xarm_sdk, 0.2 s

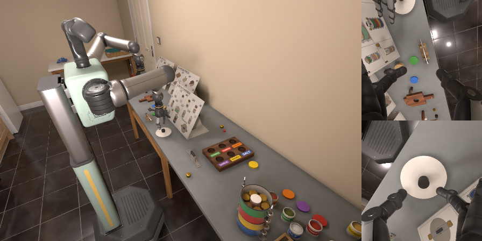R 434 90 859, -1 0 -100, 74 68 -1, 52, tips 0 -36 145, 23 99 132, 0 34 147, -23 100 132. L 412 300 1074, 0 0 -100, -93 37 0, 53, tips 0 36 145, 23 -101 131, 0 -35 146, -23 -103 129. Base. Camera 43 -1054 1665, 36 76 -55, 88 -47 -7
right.set_servo_cartesian([434.0, 90.2, 859.3, -179.6, -0.1, 132.6])
right.set_gripper_position(352)
right.move_thumb(0.0, -36.1, 145.2)
right.move_index(23.0, 99.5, 131.9)
right.move_middle(0.0, 33.8, 146.5)
right.move_ring(-23.0, 99.8, 131.6)
left.set_servo_cartesian([411.6, 300.2, 1073.6, -179.8, -0.1, -111.8])
left.set_gripper_position(354)
left.move_thumb(0.0, 35.6, 145.1)
left.move_index(23.0, -100.9, 130.7)
left.move_middle(0.0, -34.6, 146.3)
left.move_ring(-23.0, -102.6, 128.8)
base.move(0.0, 0.0, 0.0)

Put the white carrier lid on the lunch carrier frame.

right.set_servo_cartesian([434.0, 90.4, 858.4, -179.8, -0.2, 132.6])
right.set_gripper_position(354)
right.move_thumb(0.0, -35.8, 145.2)
right.move_index(23.0, 103.4, 128.0)
right.move_middle(0.0, 34.2, 146.5)
right.move_ring(-23.0, 103.6, 127.9)
left.set_servo_cartesian([411.8, 299.6, 1073.7, -179.8, 0.0, -111.9])
left.set_gripper_position(355)
left.move_thumb(0.0, 36.0, 145.1)
left.move_index(23.0, -102.9, 129.1)
left.move_middle(0.0, -35.1, 146.8)
left.move_ring(-23.0, -102.1, 129.3)
base.move(0.0, -0.1, 0.0)
